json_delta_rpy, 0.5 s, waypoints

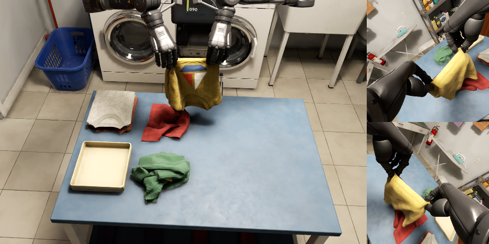R 538 -114 300, -5 9 -99, 89 46 -1, 0, tips 12 47 123, 22 58 126, 2 53 128, -12 47 122, -27 49 109. L 514 29 300, -2 -11 -99, -99 12 1, 0, tips 19 -38 125, 22 -54 127, 7 -52 124, -13 -47 121, -28 -49 109. Base. Camera 1516 -55 1034, -69 -1 -73, -2 100 2

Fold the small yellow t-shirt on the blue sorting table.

{"right": {"position": {"x": -4.8, "y": -10.0, "z": 2.0}, "rotation": {"roll": 0.5, "pitch": -0.4, "yaw": -0.1}, "thumb": {"thumb_x": 9.6, "thumb_y": 40.6, "thumb_z": -27.3}, "index": {"index_x": -3.4, "index_y": -28.2, "index_z": -14.2}, "middle": {"middle_x": 2.9, "middle_y": -18.7, "middle_z": -10.7}, "little": {"little_x": 0.1, "little_y": 0.0, "little_z": 0.0}}, "left": {"position": {"x": -5.3, "y": -10.2, "z": 3.2}, "rotation": {"roll": 0.6, "pitch": -0.4, "yaw": -0.2}, "thumb": {"thumb_x": 3.3, "thumb_y": -47.5, "thumb_z": -29.9}, "index": {"index_x": -3.8, "index_y": 31.9, "index_z": -17.2}, "middle": {"middle_x": -1.7, "middle_y": 11.6, "middle_z": -6.2}, "ring": {"ring_x": 0.0, "ring_y": 0.1, "ring_z": -0.1}, "little": {"little_x": 0.1, "little_y": 0.0, "little_z": 0.0}}, "base": {"forward": -18.9, "left": -115.3, "turn_left": -6.4}}
